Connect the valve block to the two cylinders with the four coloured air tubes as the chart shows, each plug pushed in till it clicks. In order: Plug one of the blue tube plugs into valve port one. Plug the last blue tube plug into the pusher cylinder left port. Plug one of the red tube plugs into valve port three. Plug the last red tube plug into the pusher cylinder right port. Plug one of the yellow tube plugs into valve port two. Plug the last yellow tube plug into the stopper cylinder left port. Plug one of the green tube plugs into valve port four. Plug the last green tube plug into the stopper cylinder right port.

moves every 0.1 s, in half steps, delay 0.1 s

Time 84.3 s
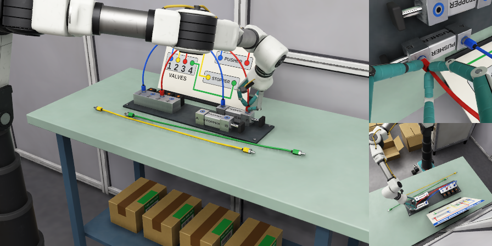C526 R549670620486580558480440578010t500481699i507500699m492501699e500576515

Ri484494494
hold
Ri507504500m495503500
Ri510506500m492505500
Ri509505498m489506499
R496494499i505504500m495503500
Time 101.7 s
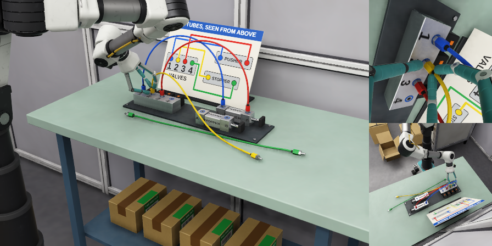C526 R460672665540580544553440560014t500481699i507507700m492506700e485576570

R498490501i488496496m513496496
Ri488498496m513498496
hold
Rm513499496
Ri487498496
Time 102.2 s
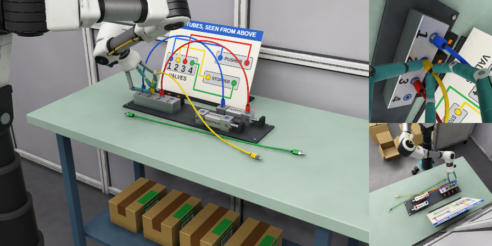C526 R460671665540581544554441560013t500481699i507506700m492505700e485575570

Ri503502500m497502500
Ri504503500m496503500
R497494499i506503500m495503500
Ri503501500m497502500
Ri500499500m500499500
Ri499499500
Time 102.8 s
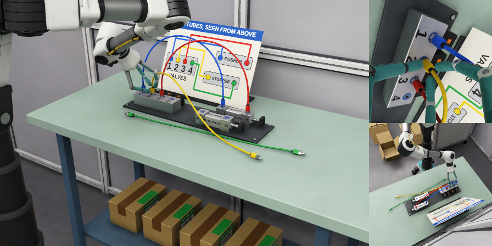C526 R460670665540580544554441560019t500481699i511507700m487508700e485575570

Rm502499500
hold
hold
hold
hold
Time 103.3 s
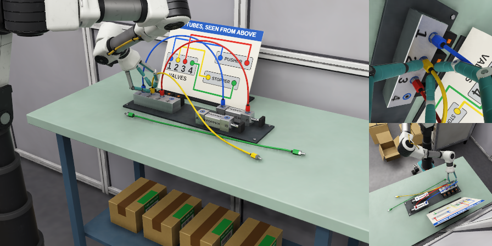C526 R460670665540580544554441560017t500481699i511507700m489507700e485575570

hold
hold
hold
R491490490
R483478478
R477456455494494500500e518468478
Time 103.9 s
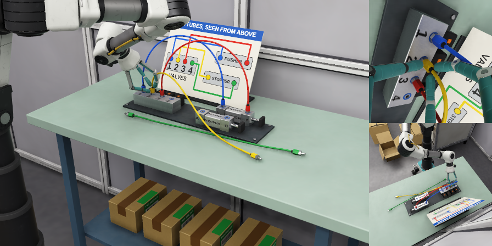C526 R460670665540580544554441560017t500481699i511507700m489507700e485575569

R479438433487488500500e527450464
R492428414479480500500e536428447
R509428407471474501500e541426431
R529432405466470500500
R544436405465470501500
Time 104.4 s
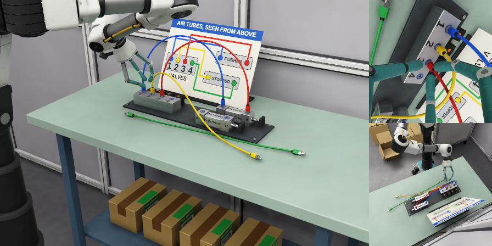C526 R458657648535586538545449574017t500481699i511507700m489507700e493561557

R557444407465470501500e533436399
R568450410465470501500e524442402
R576458415463468501500
R581464418463470501500
R584470419465470501500
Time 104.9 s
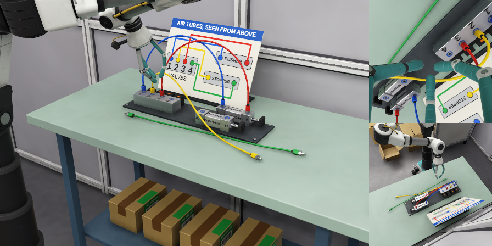C526 R473646627527594522524472593017t500481699i511507700m489507700e499549535

R589476422465470501500e508484426
R589482424465468501500e507500435
R592488425465468501500e505512444
R594496426465468501500
R597502428464470499500
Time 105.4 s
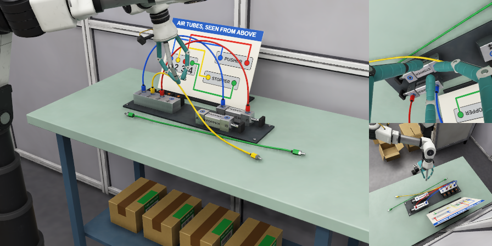C526 R493643608523597502501498600017t500481699i511507700m489507700e500549520

R596510430464470499500
R594518431466468498500
R592528432466468500500e502526487
R590536432466468500500
R587546435465468501500
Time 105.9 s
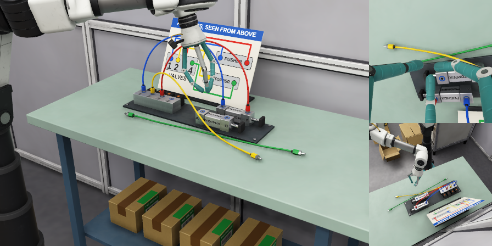C526 R513646593524596484479521595017t500481699i511507700m489507700e501552516

R581556439466468498500e503538510
R573570444466468498500
R563582447466470498500
R549584455468470499500e500546534
R535580466470472499500e497548532
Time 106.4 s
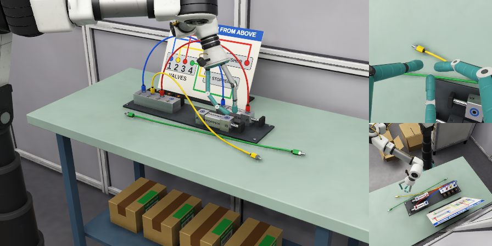C526 R533662577530588464455547576017t500481699i511507700m489507700e501561521

R522562476481480500500
R512540486489488499500
R504520492
hold
R497500497
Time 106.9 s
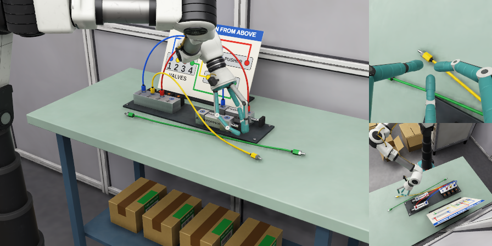C526 R538673573535584457447555564017t500481699i511507700m489507700e501566524

hold
hold
R501506496497500499500
R506516492497500497500
R515530487494498494500
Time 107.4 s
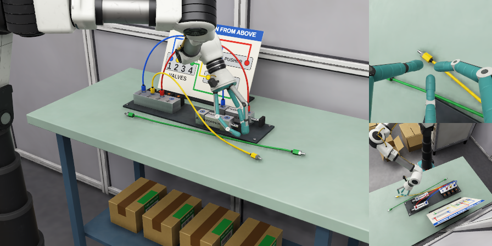C526 R539674572535583457447556564017t500481699i511507700m489507700e501567525

R520540483493498492500
R521548481491498492500e495540516
R517548480491498492500
R513546481491498492500
R510538486
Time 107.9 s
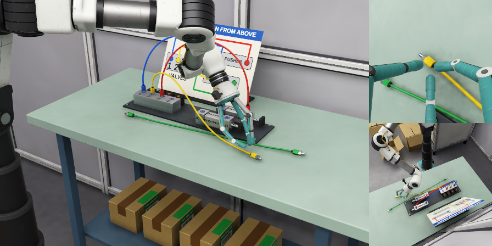C526 R544684568540578452449562560017t500481699i511507700m489507700e500574529

R506528492
R501518496499500498500
R499508498
R497502499
Ri501501500m499502500
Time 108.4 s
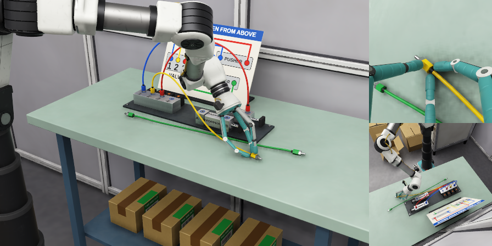C526 R545689567542577451451564558017t500481699i511506700m489506700e499577531

Ri501502500m498503499
Ri502503500m497504500
Ri488496496m511496496
Ri483493494m517492495
hold
Ri486496496m514496496
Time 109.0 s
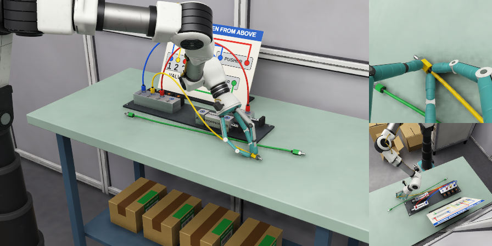C526 R545689567542577451451564558012t500481699i508503698m492503698e499577531

Ri485499496m513499496
hold
Rm514498495
hold
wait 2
R494478502
